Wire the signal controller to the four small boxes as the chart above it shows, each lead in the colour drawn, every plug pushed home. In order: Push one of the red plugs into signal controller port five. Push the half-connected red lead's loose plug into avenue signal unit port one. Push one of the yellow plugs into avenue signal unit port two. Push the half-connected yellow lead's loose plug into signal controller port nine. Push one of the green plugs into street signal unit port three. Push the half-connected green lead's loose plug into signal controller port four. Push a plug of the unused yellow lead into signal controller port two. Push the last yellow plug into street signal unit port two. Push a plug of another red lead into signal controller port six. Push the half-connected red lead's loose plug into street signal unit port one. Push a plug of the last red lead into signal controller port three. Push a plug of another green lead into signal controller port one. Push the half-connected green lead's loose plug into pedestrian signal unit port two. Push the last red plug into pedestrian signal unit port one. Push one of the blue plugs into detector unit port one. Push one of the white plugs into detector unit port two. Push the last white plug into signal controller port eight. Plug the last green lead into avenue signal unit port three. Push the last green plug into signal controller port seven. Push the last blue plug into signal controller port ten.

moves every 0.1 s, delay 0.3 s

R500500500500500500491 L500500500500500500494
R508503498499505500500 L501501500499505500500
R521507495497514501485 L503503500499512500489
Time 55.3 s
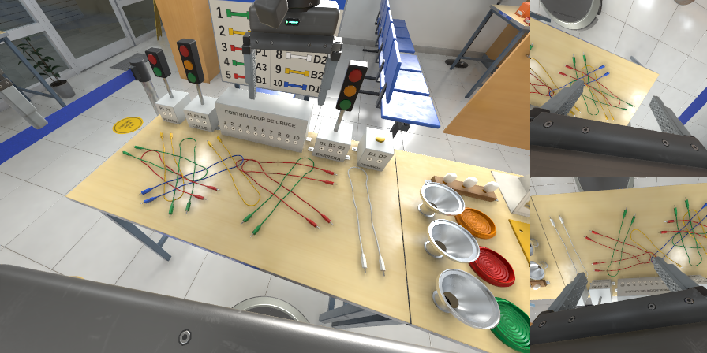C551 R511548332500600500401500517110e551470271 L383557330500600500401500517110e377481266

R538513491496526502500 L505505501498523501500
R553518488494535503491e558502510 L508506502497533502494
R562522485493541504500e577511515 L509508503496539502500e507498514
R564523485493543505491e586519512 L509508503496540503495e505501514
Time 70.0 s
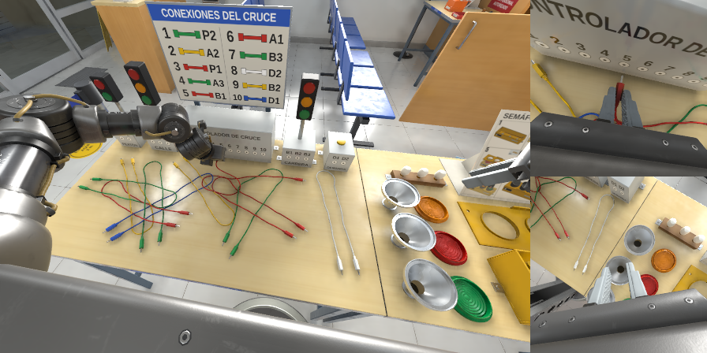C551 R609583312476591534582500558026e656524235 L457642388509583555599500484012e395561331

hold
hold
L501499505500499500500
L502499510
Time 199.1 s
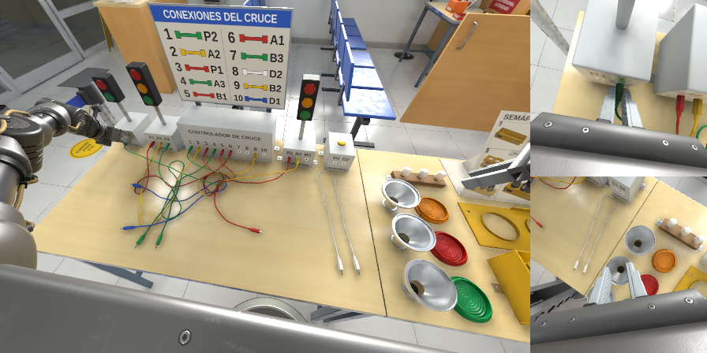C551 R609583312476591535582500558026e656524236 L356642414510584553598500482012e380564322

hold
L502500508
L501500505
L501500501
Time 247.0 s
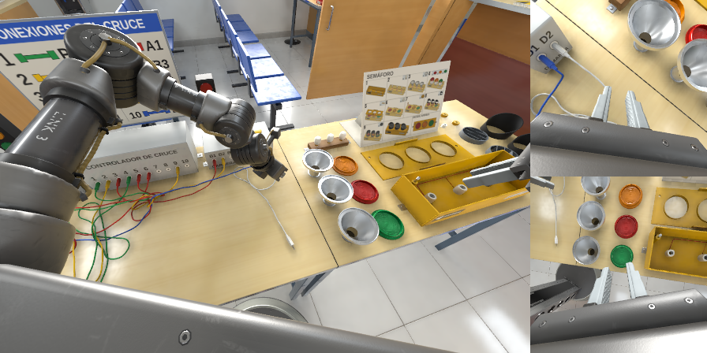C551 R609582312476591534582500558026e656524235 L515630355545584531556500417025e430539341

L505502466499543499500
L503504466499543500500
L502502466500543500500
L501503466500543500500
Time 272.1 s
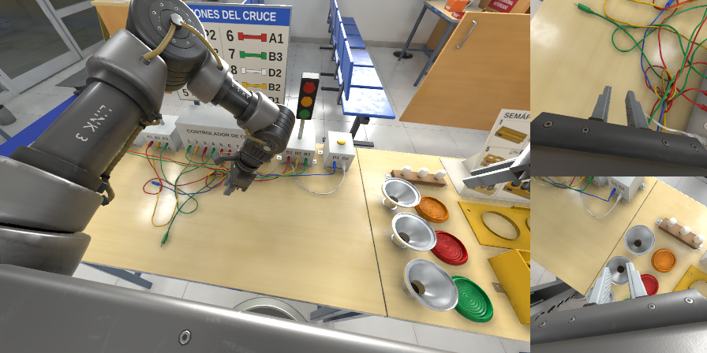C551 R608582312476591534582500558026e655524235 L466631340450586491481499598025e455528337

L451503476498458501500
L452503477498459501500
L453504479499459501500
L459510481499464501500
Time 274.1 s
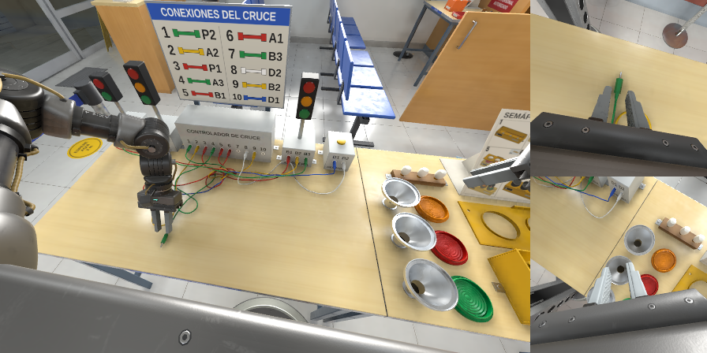C551 R609582312476591534582500558026e656524235 L423649312492584446401500514025e387550328

hold
L500500500500500500475
hold
hold
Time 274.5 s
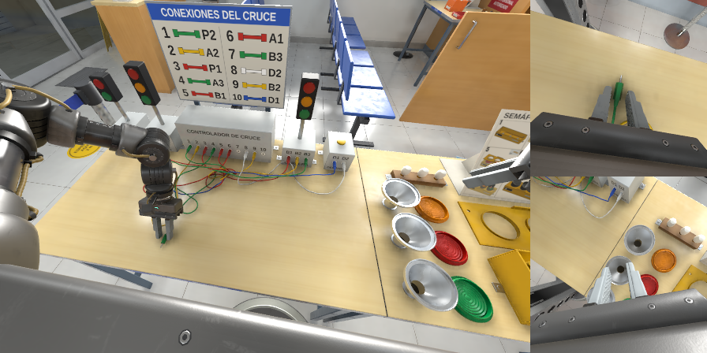C551 R608582312476591534582500558026e655524235 L422652311492584446401500514025e387552328

hold
hold
hold
L500487500
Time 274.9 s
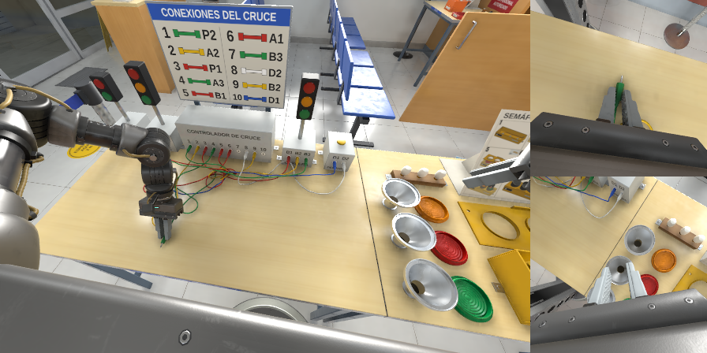C551 R609582312476591534582500558026e656524235 L423652311492584446401500514012e387552328

L500474500500501500500
L502460502500503500500
L504456505500508500500e506467501
L509467514500521500500e530471515
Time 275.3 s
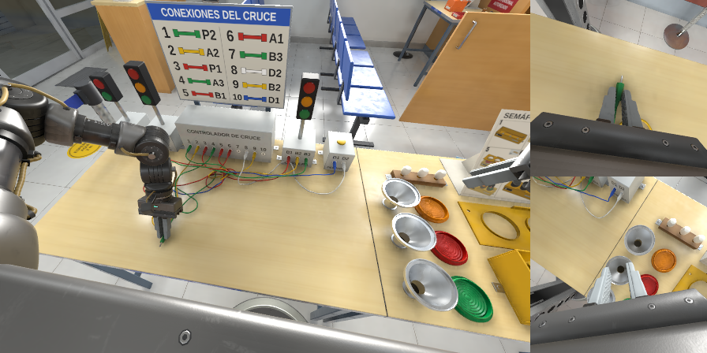C551 R609582312476591534582500558026e656524235 L423647311492584446401500514012e386549327

L513484523499534500500e555479527
L517496530499541501500e570482530
L518499532500542501500e572483524
L518499532500542500500e566487517
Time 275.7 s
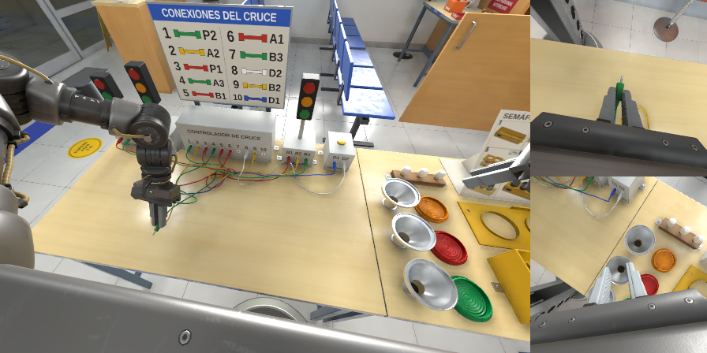C551 R609582312476591535582500558026e656524235 L426635316479584450408500540012e397538332

L517499531500541500500e558491511
L518500531500542500500e552493507
L519500533501542500500e548492503
L521499533501542500500e540494501
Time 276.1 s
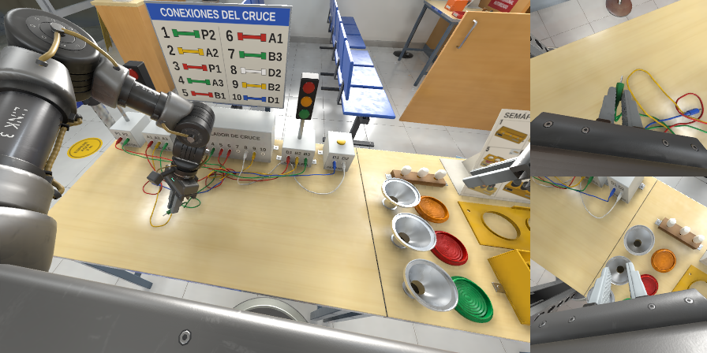C551 R608582312476591534582500558026e655524235 L433634329454584470446501584012e423533339

L521499533500541500500e534494499
L522499533500542500500e528494498
L522500533500542500500e522493497
L523500532501542499500e515493497
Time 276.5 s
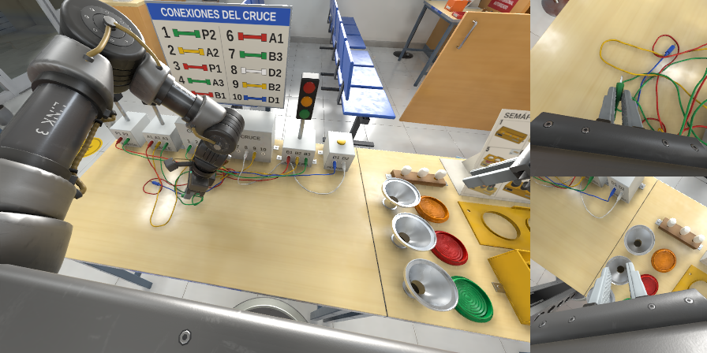C551 R608582312476591534582500558026e655524235 L441634342445583500502500600012e440530340

L525500532500542499500e503497499
L526499532500542500500
L525500531500542500500
L526499531501542499500e472503502
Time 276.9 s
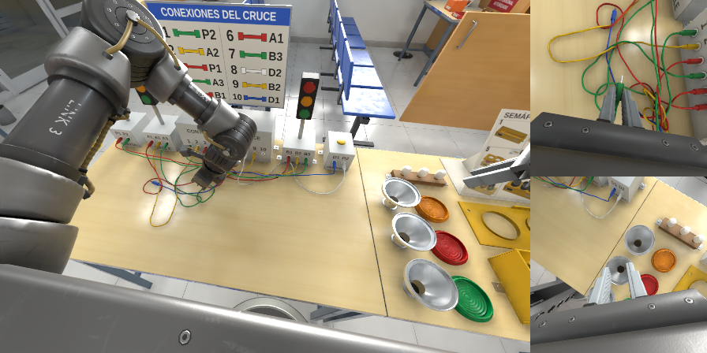C551 R608582312476591535582500558026e655524235 L451633355455584531557501582012e447528339

L527500530500542498500e450519505
L527500529500541499500e437526503
L525501530501541499500e437527499
L522509531501535499500e452525497
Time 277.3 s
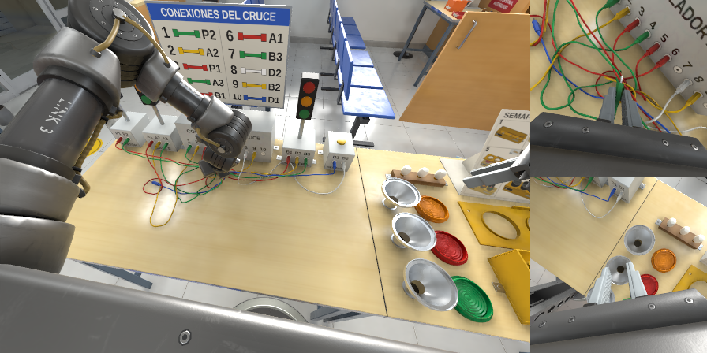C551 R608582312476591535582500558026e655524235 L462633367479584550593501537012e437530340

L518515533501526499500
L512518527500515499500
L507515519
L502509509
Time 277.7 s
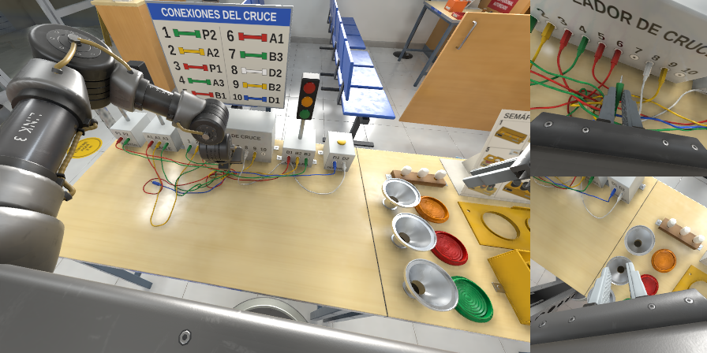C551 R609582312476591535582500558026e656524235 L472636380504584555599502490012e420540340

hold
hold
hold
hold
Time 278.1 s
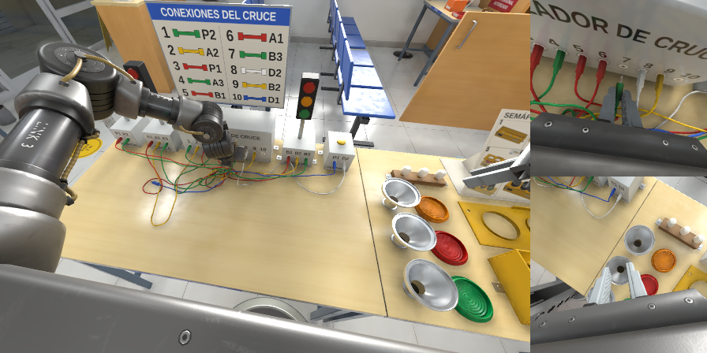C551 R609582312476591534582500558026e656524235 L474640385508584554599501484012e419544340

hold
hold
L500501506500501500500
L501501511500502500500
L502501513
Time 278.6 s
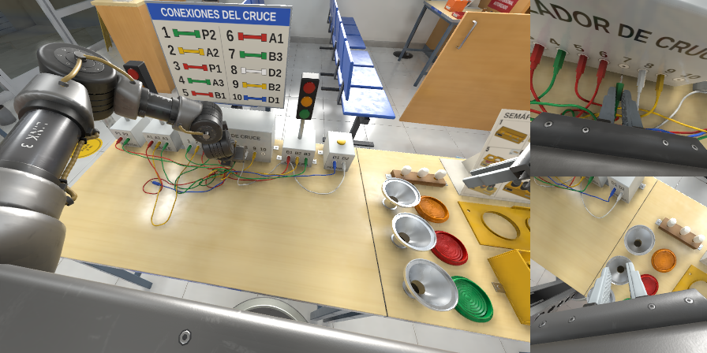C551 R609582312476591534582500558026e656524235 L474640384508584554599501484012e418544340

L502500510
L502500510
L501499511
L502500515
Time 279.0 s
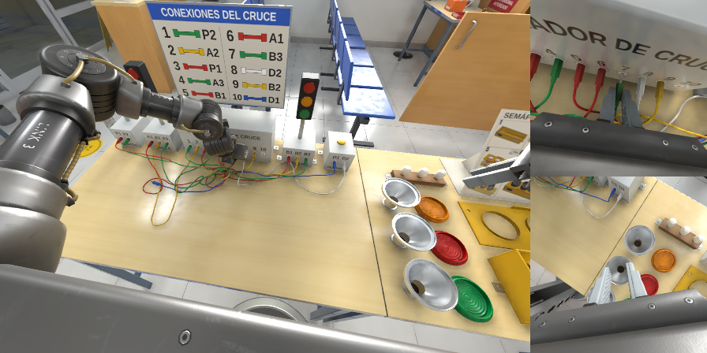C551 R609582312476591534582500558026e656524235 L474641389509584554598501482012e419545340

L502501516
hold
L501500510
hold
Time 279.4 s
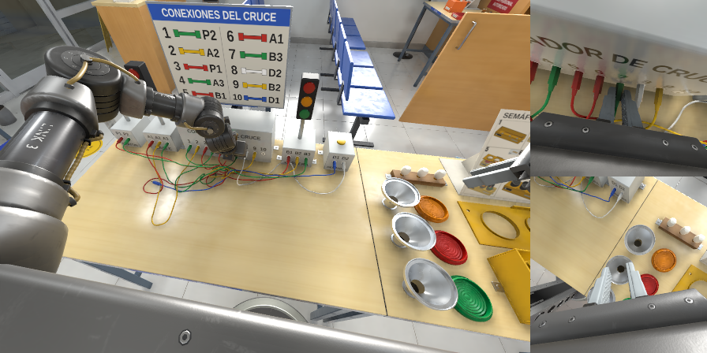C551 R609582312476591535582500558026e656524236 L475641392509584553598501482012e420546341

hold
L500500502
L500500498
hold
L500500498
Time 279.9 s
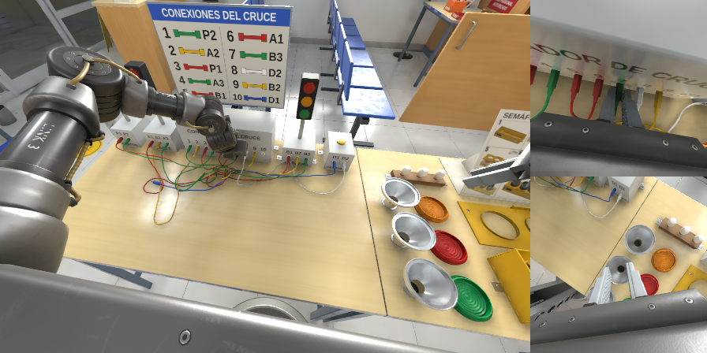C551 R609582312476591535582500558026e656524236 L475641393509585553598501482012e420546341

hold
hold
hold
L500499498500500499513
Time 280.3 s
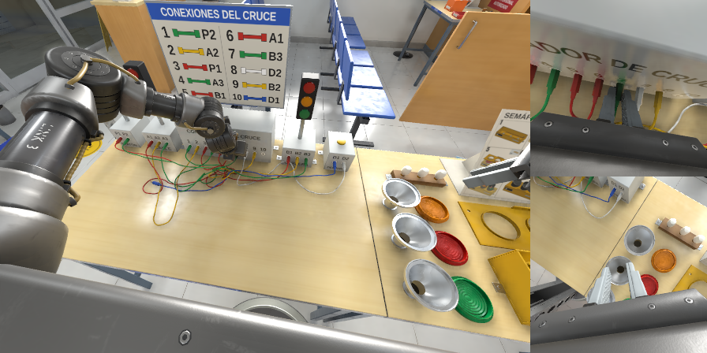C551 R609582312476591534582500558026e656524235 L475641392509584554598501483012e420546340

hold
hold
hold
hold
hold
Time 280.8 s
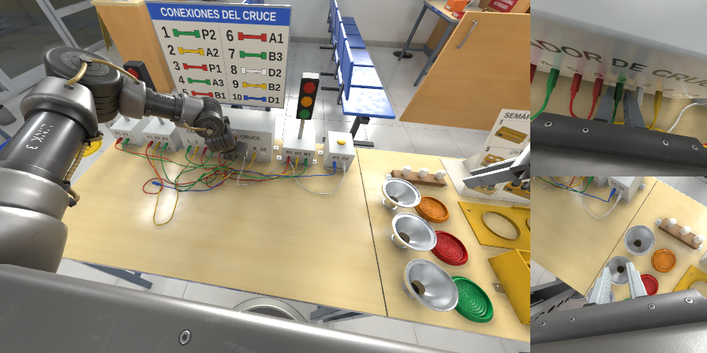C551 R609582312476591534582500558026e656524235 L475641392510583554598500483025e419546340

L499489495
L497478488
L491469475500497500500e490473495
L482471463499493501500e490472494
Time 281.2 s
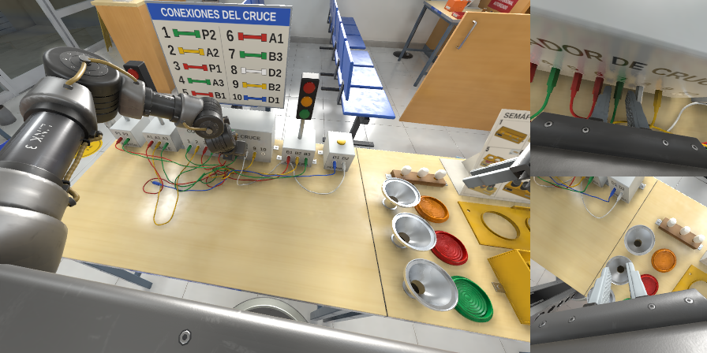C551 R609582312476591534582500558026e656524235 L475641391510583554598500483025e419545340

L463482465498481501500e490478494
L446496472497468500500e493489496
L435505478496460500500e492495497
L432507480496459500500e490499497
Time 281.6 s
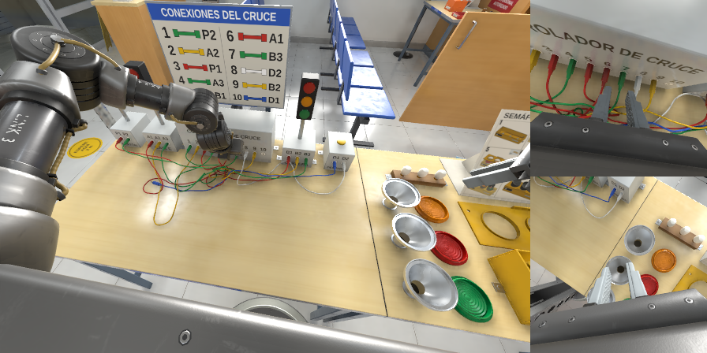C551 R609582312476591534582500558026e656524235 L470629380506584554599500489025e414535338

L432508480497459500500e486501496
L433507479497458499500e481503494
L433507478497458499500e476504492
L435508478497459499500e476501491
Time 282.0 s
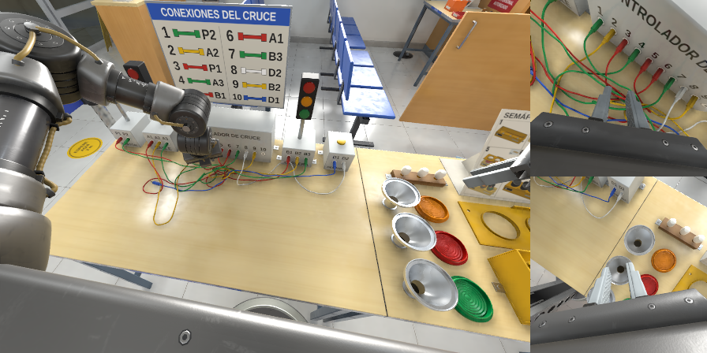C551 R609582312476591534582500558026e656524235 L444631372480586546591500540025e409534336

L443514480498464499500e480502492
L456520484499471499500e484506494
L475522490499484499500
L490519496500493500500
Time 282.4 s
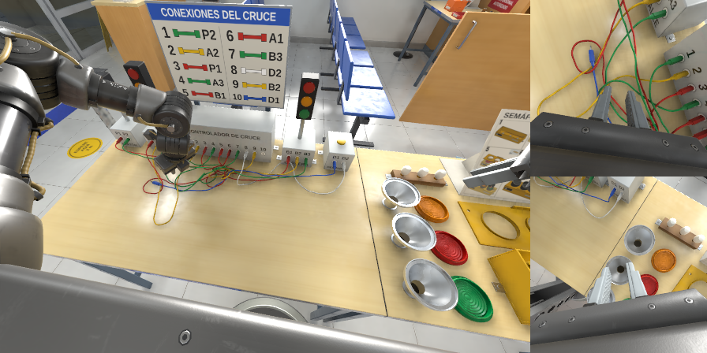C551 R609582312476591534582500558026e656524235 L418634364461588526555500583025e400535333

L498512499
L500504500500500500500
L500500500
hold
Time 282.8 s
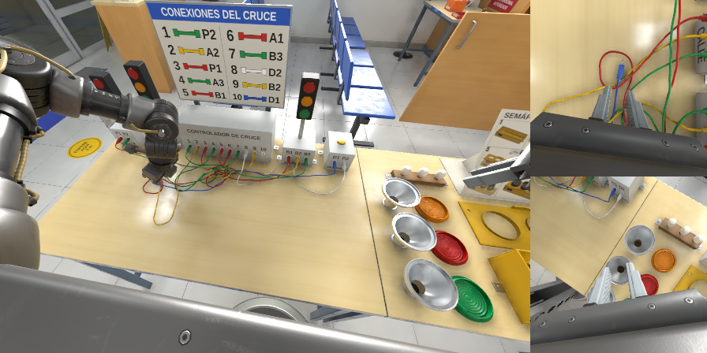C551 R609582312476591534582500558026e656524235 L409642360457589517537500593025e398539333

hold
L489504504499501498496
L478509508498501495500
L469514510498500493500e465514482
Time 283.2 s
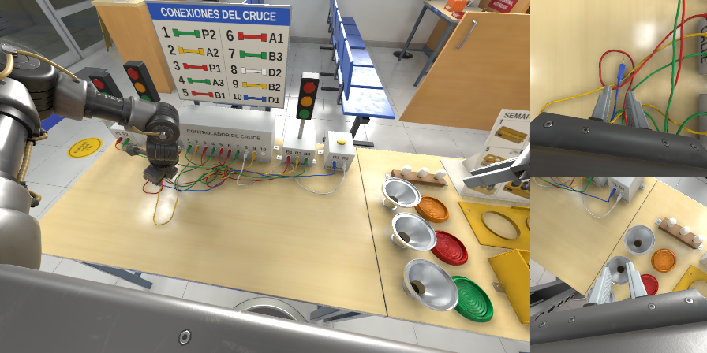C551 R609582312476591535582500558026e656524235 L409642360458589517537500593025e397539333

L470518510498500493500e467522482
L482518506e479523488
L498516501e493519496
L511508497
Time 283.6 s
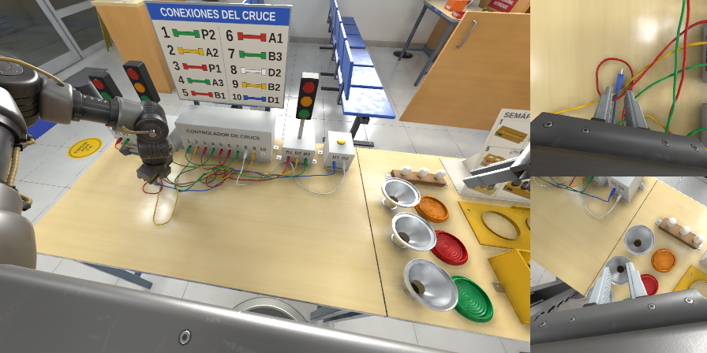C551 R609582312476591534582500558026e656524235 L400646364464592514537500593021e386545327

L514503495
L510501496
hold
L497501500
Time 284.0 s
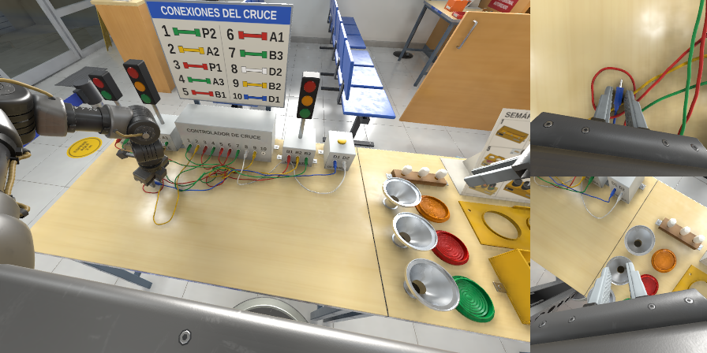C551 R609581312476591535582500558026e655523235 L399651364466593514538500593021e385549326

L493500502
L493500502
hold
hold
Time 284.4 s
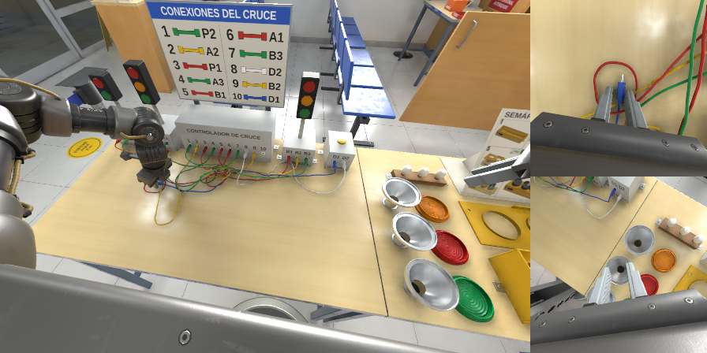C551 R609581312476591535582500558026e656524235 L401651363466593514538500593021e385549326

L499500500500500500479
hold
hold
hold
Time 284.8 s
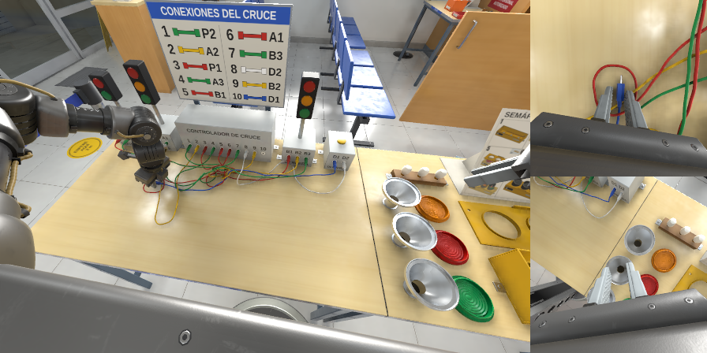C551 R609581312476591534582500558026e656524235 L399651364466593514538500593021e385549326

hold
hold
L500488500
L502474500500501500500
L507460501500503500500
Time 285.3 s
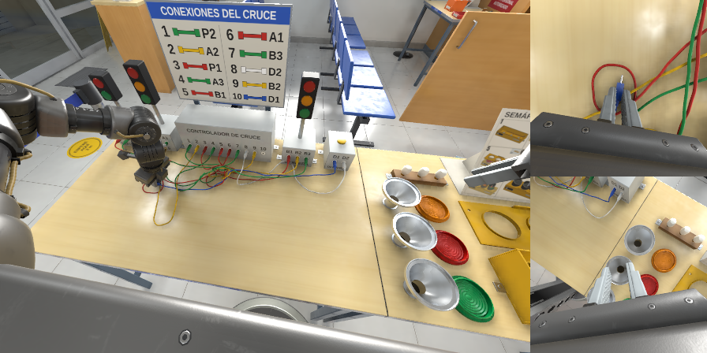C551 R609581312476591534582500558026e656523235 L399651364466593514538500593010e384549326

L517456501500506500500e502473499
L538468503500515500500e516476508
L558485506500523501500
L568498506499527501500
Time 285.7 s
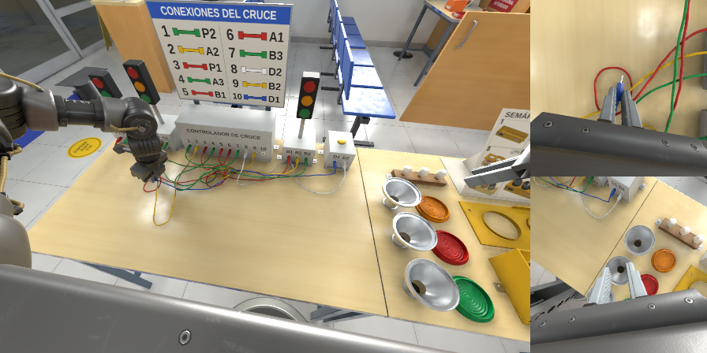C551 R609581312476591534582500558026e656523235 L401640364467593515540499592010e383541325

L572499507500529500500
L572499505500529500500
L571499504500529500500e545498518
L571499505500528500500e544496515
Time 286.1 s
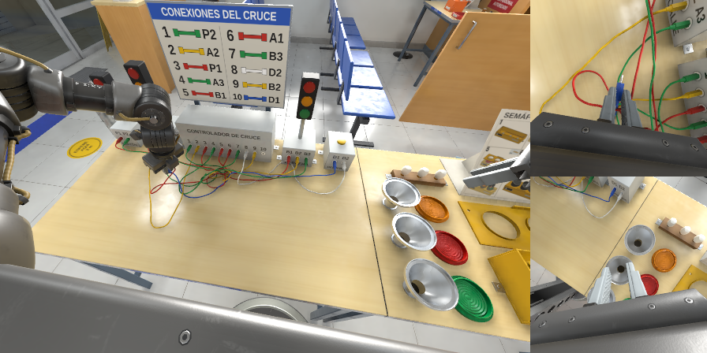C551 R609582312476591534582500558026e656524235 L423634366472593525567501575010e397538332

L571499506501528499500e542497512
L572499505501528499500
L571498505501528500500
L571499504501529500500
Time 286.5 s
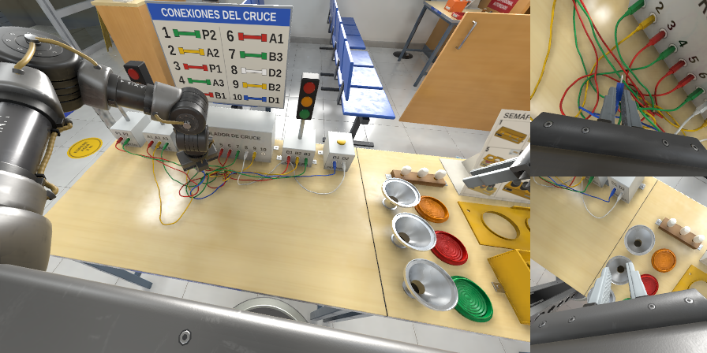C551 R609582312476591534582500558026e656524235 L452634368483592534591501542010e416537339

L569500505501527499500
L559507510500523499500
L547515517500518499500e528512502
L527519519500510499500
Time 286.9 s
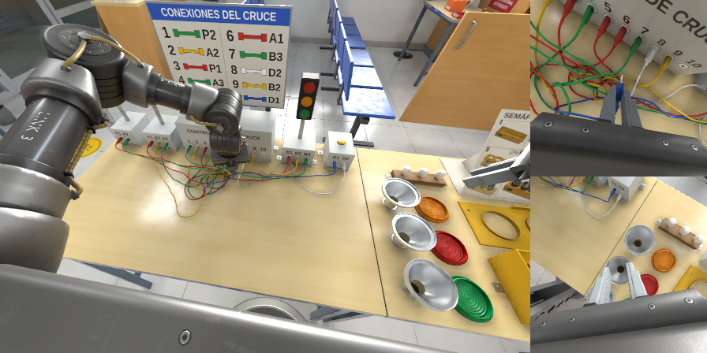C551 R609582312476591534582500558026e656524235 L481634369498592539600501504010e433539341

L511516516501504499500
L501510509
hold
hold
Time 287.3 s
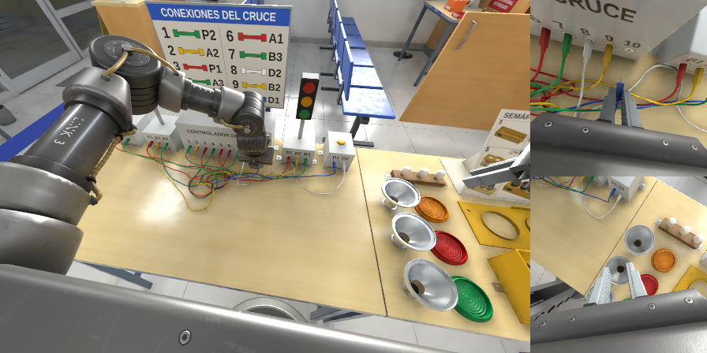C551 R608582312476591534582500558026e655524235 L498639375507592538598500482010e441544342

hold
hold
L501500507
L502500514
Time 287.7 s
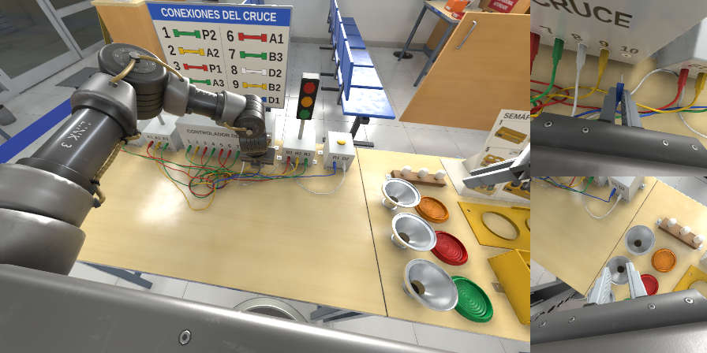C551 R609582312476591534582500558026e656524235 L498641377507592539598500482010e441545342

L502500517
L502500515
L502500511
L502500509
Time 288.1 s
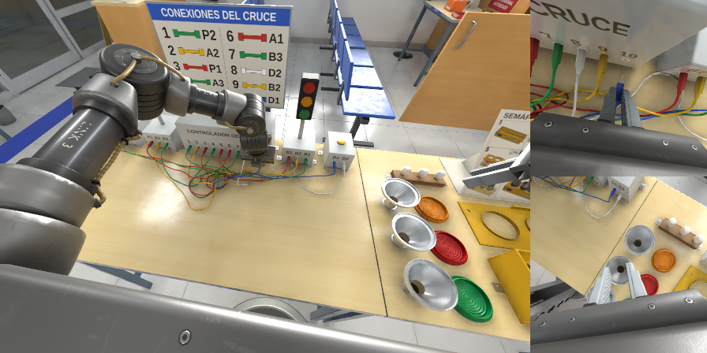C551 R609582312476591534582500558026e656524235 L499641380507592539598500482010e443546342

L501500510
L501499511
L502500515501500500500
L502500516
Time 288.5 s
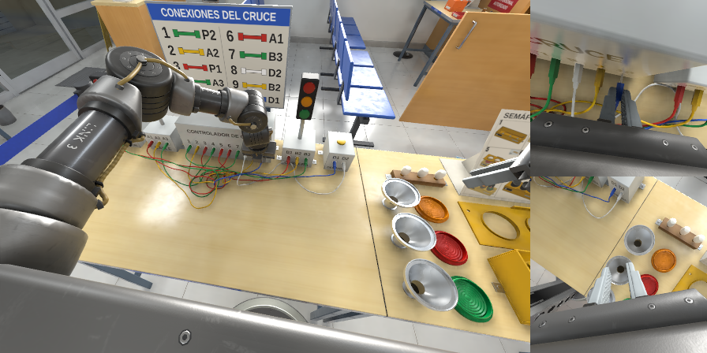C551 R609582312476591534582500558026e656524235 L500641384507592538598500482010e444546342

L502500512
hold
hold
L500500502
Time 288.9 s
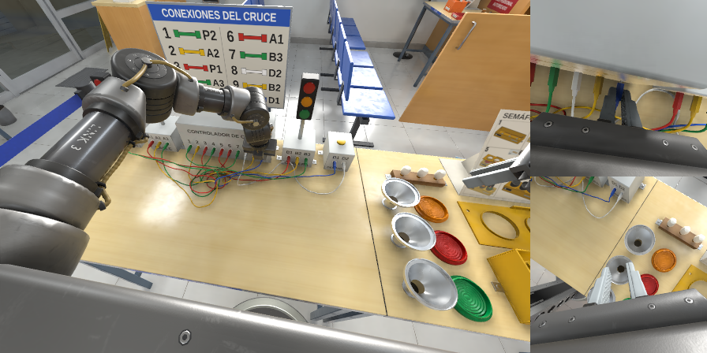C551 R609582312476591535582500558026e656524236 L500641388507593537598500481010e446547342

L499500498
hold
hold
L500499498
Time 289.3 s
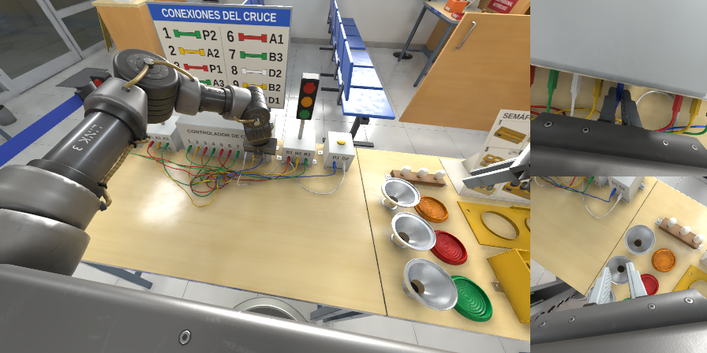C551 R609582312476591535582500558026e656524235 L500641388507592538598500482010e445547342

hold
hold
L500499498500500500515
hold
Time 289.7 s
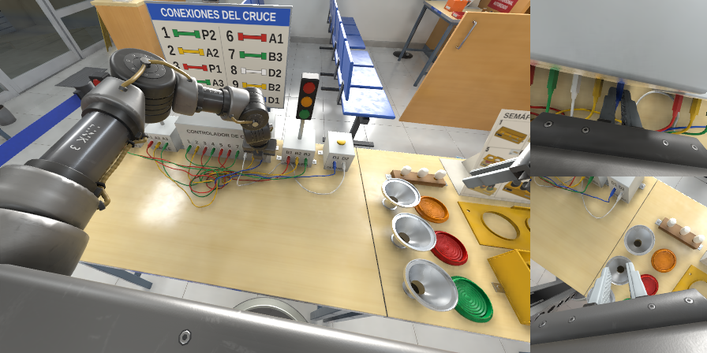C551 R609582312476591534582500558026e656524235 L500641387507592539598500482010e445547342

hold
hold
hold
hold
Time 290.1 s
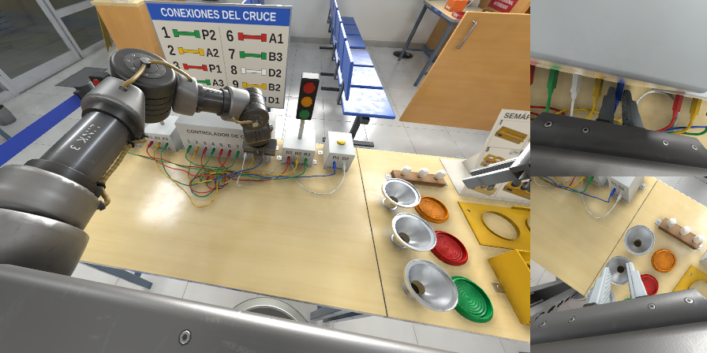C551 R609582312476591534582500558026e656524235 L500641387507592539598500482025e445547342

L499489495
L497477488
L492466475500501500500
L484464464499503500500e474466496
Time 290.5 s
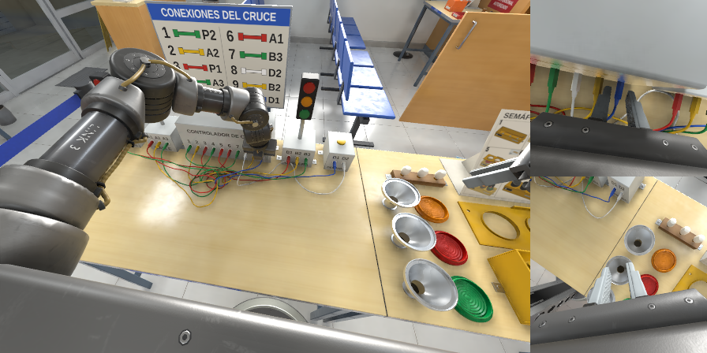C551 R609582312476591534582500558026e656524235 L500641387507592539598500482025e444546342

L469464467500507500500e457465493
L454466476500510500500
L445468484500512500500
L443469486499513500500
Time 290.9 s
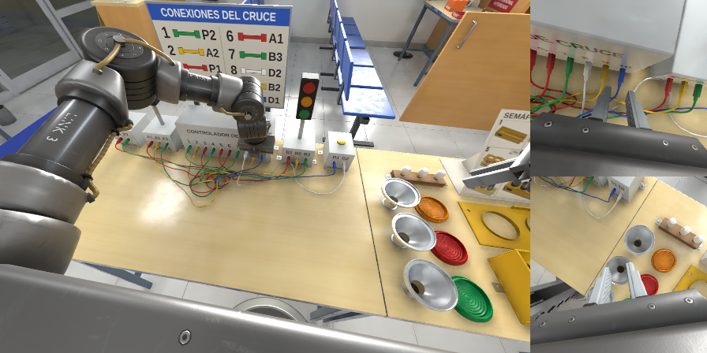C551 R608582312476591534582500558026e655524235 L496627376508592539598500479025e434533340

L443469487499514500500
L444468486500514500500
L444468486500514500500
L444468486500513500500e436491457
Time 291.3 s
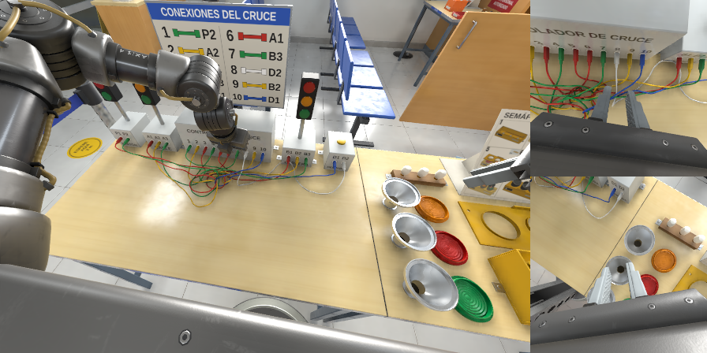C551 R609582312476591534582500558026e656524235 L474614370515591538593500463025e406525332

L444469486500513500500e440495453
L443468486500514500500e446500451
L443469486499514500500e450505450
L445469486500513500500
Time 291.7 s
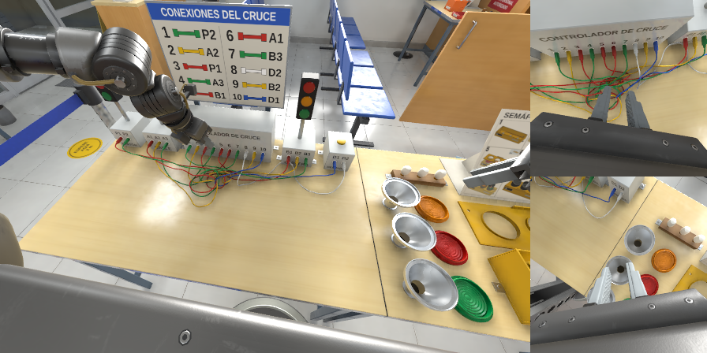C551 R609582312476591534582500558026e656524235 L452601365522591535584500446025e379522316

L445469486500513500500
L445469487500513500500
L448471488499513500500
L455475489499511500500
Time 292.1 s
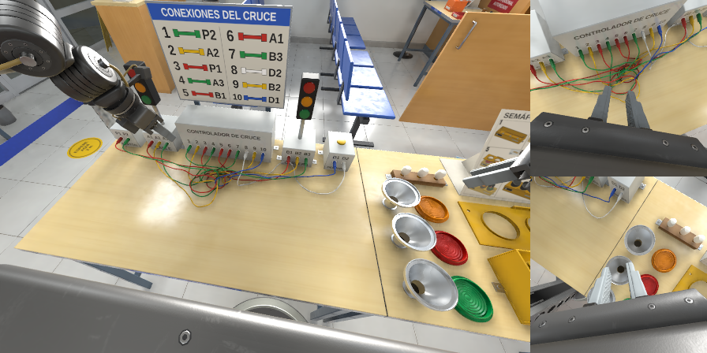C551 R609582312476591534582500558026e656524235 L429588359528591531573501431025e361525297

L466481492500508500500e492499482
L478487494500505500500e496495488
L489493497e499495494
hold
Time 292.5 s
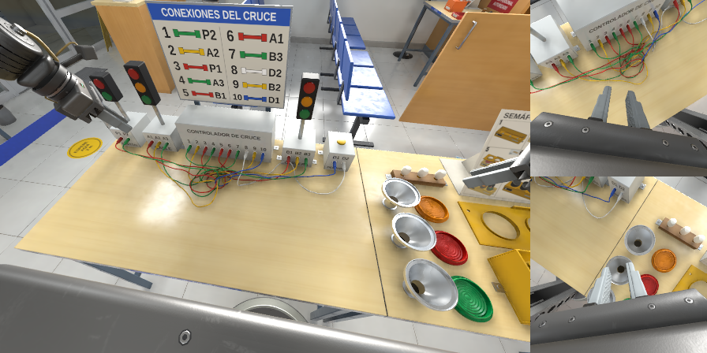C551 R609582312476591534582500558026e656524235 L410577355534591526560500420025e354528286

hold
hold
hold
L499500500500501500500
